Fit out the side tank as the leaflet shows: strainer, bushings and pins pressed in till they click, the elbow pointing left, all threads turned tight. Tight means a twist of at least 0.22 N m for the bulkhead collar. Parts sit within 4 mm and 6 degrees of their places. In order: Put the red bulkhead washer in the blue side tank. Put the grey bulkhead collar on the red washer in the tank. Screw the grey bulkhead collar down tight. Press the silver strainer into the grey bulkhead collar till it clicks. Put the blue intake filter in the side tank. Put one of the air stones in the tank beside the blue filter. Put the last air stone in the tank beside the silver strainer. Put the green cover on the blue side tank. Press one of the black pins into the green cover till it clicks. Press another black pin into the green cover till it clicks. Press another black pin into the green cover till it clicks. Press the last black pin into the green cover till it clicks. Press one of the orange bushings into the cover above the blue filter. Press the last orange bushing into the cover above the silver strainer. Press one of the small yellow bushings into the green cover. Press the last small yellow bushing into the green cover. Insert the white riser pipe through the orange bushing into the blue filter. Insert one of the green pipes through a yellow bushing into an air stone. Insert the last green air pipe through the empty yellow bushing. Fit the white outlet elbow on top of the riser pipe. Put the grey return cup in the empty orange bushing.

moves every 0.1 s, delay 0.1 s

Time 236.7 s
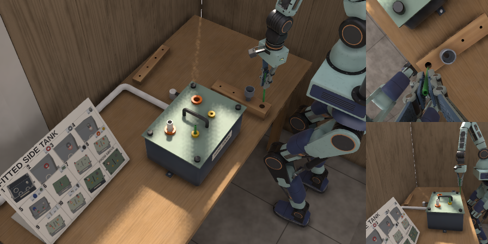C551 R579783526498600498445501584007e617636549

hold
R497510499501500498500
R495520498503500497500
R494524496504500495500
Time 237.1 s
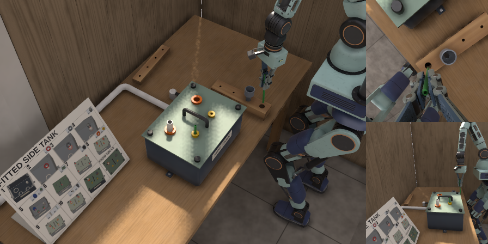C551 R578787526501600500445501584007e610639548

R495520496505500495500
R495516497505500494500
R495512497504500494500
R496510498504500494500e480515502
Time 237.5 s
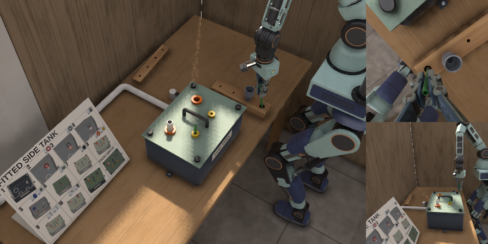C551 R576794524509599505445500584007e599644547

R497509498503500495500
R497509498503500496500
R498509498503500497500
R498508498502500498500
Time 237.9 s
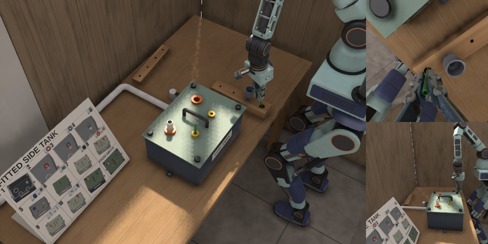C551 R575798524516598510446500584007e591651547

R499507499502500497515
R498504499
R499502500
hold
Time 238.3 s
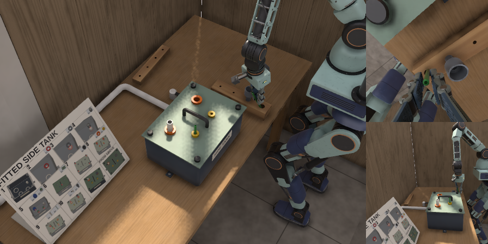C551 R574801523519597513445500584022e586654546

R500499500500500500500
R497493498502500497500
R493485496503500495500
R492482494504500494500
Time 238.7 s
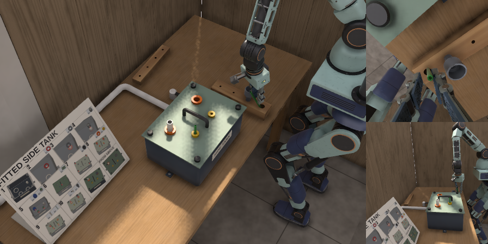C551 R573798522523596515445500584022e586654545

R492481495504500493500
R493483495504500493500
R494486495503500494500
R497492496502500497500
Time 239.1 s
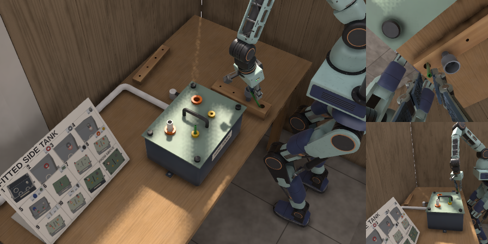C551 R570791521531593520446500584022e586655544

R499498499501500499500
hold
hold
hold
R498502499501500498500
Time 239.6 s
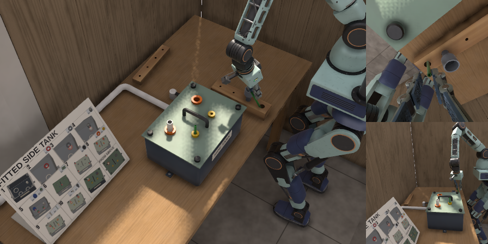C551 R570790520532592521445500584022e585655543

R496504498503500496500
R495505498503500496500
R496504498503500497500
R498502499502500498500
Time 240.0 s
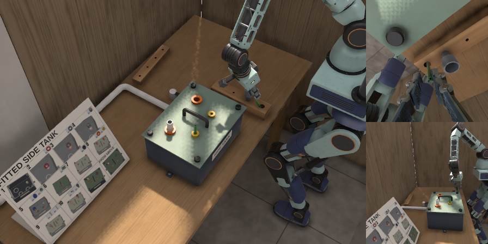C551 R568791519537590524446500584022e580660541

hold
R500500500
R500500500500500500478
hold
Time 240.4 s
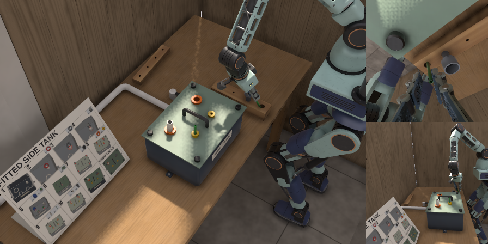C551 R568792519538589525446500584022e579661541

hold
hold
hold
hold
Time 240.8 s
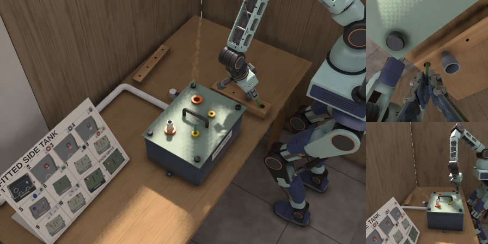C551 R568792519538589525446500584007e579661541

hold
hold
R502494502498500503500
R505489503496500505500
R507487504495500506500
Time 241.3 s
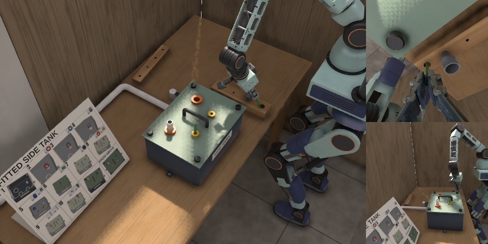C551 R568791519537590524446500584007e581659541

R506487504496500506500
R507486504496500506500
R508484504495500507500
R510481506494500508500
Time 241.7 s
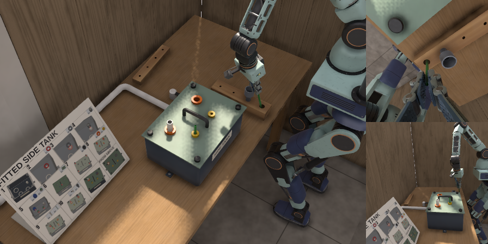C551 R571784521526595517445500584007e595646545

R511479508494500509500e546472506
R511481508494500508500
R509483505495500506500
R503480502498501503500
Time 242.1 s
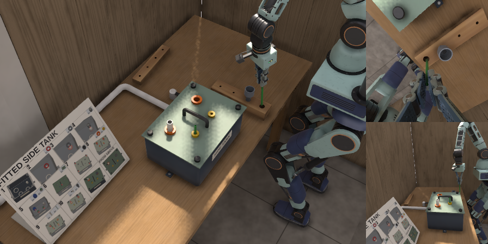C551 R576776524514599509445500584007e614636545

R497474498
R489466494500502500500
R481459490499504500500
R475458485499506501500
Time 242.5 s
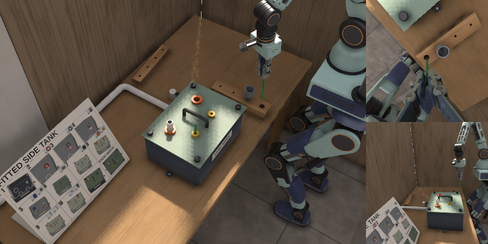C551 R574765523511599508447499585007e623632541

R471462482499507501500
R466465479499507501500
R463469479498508502500
R461473478498508502500
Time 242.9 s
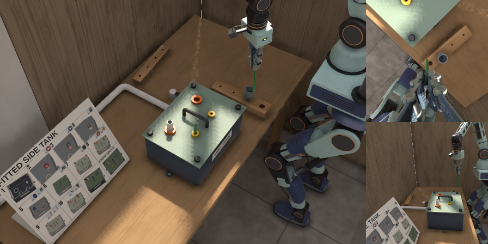C551 R560746515510599505456500590007e623631538

R460476476499509503500
R458481475499509503500
R456485475499509503500e466515504
R457491475499509503500e465517501
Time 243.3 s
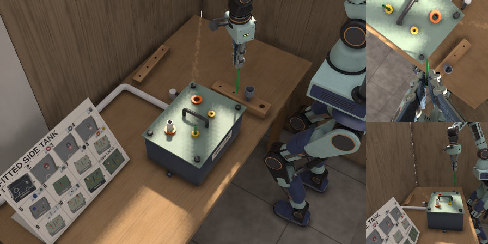C551 R543736505507600502468500595007e610636540

R460496476499509503500e468517496
R470501481499507503500e476513495
R479504488500504503500
R490504495500502502500
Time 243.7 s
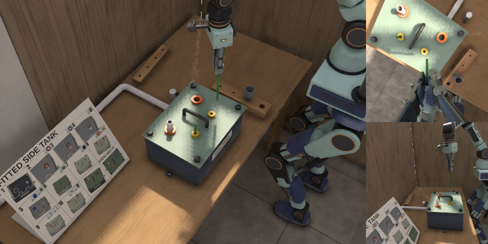C551 R528735495504600500479500598007e598643538

hold
hold
hold
R500510499
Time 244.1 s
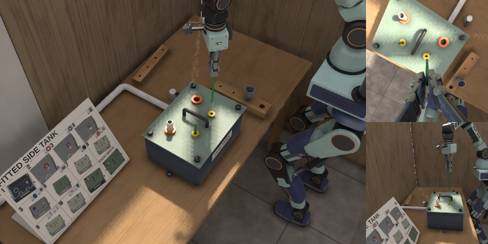C551 R526736495502600500480500598007e598643538

R499521499500500499500
R499528499
R499528500
R500522500
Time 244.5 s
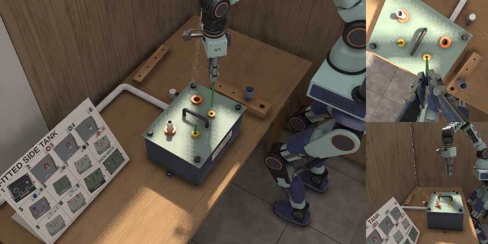C551 R526743494504600501481500598007e594645538

R500516500499500500500
R501513500
R500511500
R500506500
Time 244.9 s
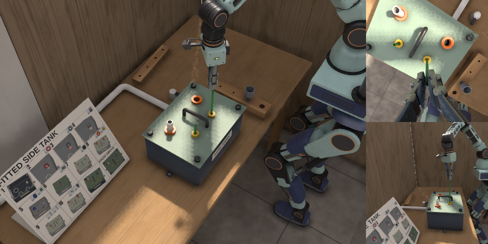C551 R526752495504600500480501598007e591648538

hold
hold
hold
R500511500
